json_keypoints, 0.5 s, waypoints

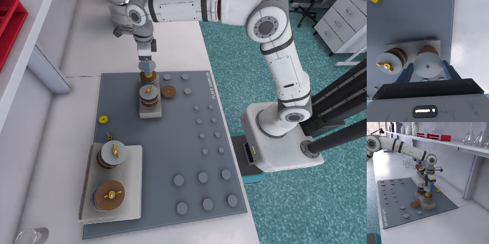R 649 -259 175, 0 -1 -100, 0 -100 1, 75. Base. Camera 618 296 710, -15 -44 -89, -99 13 10
{"arm": {"points": [649.4, -258.8, 295.3, 649.5, -212.0, 175.1, 649.1, -306.9, 175.6]}, "base": [0.0, 0.0, 0.000]}

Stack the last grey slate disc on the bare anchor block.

{"arm": {"points": [650.2, -259.5, 266.0, 650.4, -218.4, 145.7, 650.0, -301.9, 146.2]}, "base": [0.1, 0.0, 0.000]}
